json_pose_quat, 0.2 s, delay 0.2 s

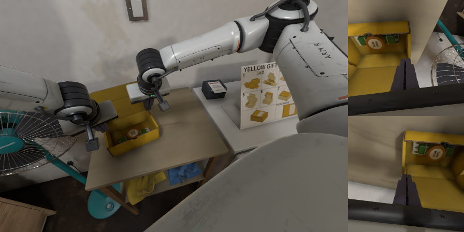R 540 -175 1004, 48 -5 -88, 14 99 2, 2. L 541 11 984, 50 -2 -87, -1 100 -2, 2. Base. Head -33 46. Camera 137 -44 1368, 58 -38 -72, -55 -84 0
{"right": {"position": [0.540, -0.175, 1.004], "rotation": [0.248, 0.071, 0.966, -0.007], "gripper": 0.002}, "left": {"position": [0.541, 0.011, 0.984], "rotation": [0.259, -0.007, 0.966, -0.011], "gripper": 0.002}, "base": [0.000, 0.000, 0.000], "head": [-0.581, 0.800]}

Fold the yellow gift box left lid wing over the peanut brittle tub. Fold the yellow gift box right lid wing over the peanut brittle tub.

{"right": {"position": [0.556, -0.175, 0.982], "rotation": [0.368, 0.043, 0.929, -0.010], "gripper": 0.000}, "left": {"position": [0.559, 0.017, 0.958], "rotation": [0.375, 0.003, 0.927, -0.011], "gripper": 0.000}, "head": [-0.582, 0.799]}
